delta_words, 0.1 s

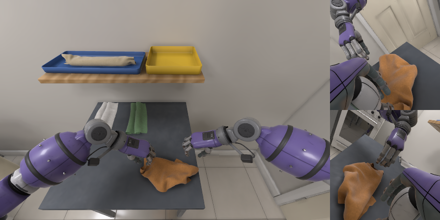R 119 489 242, -14 99 2, -98 -14 17, 34, tips 14 23 124, 21 72 125, 4 72 125, -13 72 122. L -85 503 216, 8 100 0, -100 8 0, 16, tips 15 -32 124, 21 -62 125, 4 -63 125, -13 -63 122. Base. Head 0 45. Camera 561, 0 70 71, 100 0 0

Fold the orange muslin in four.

R open 1t500500500i500500500m500500500r500500500 L left 1 down 5 tipleft 1 open 9t500505500i500496500m500496500r500496500
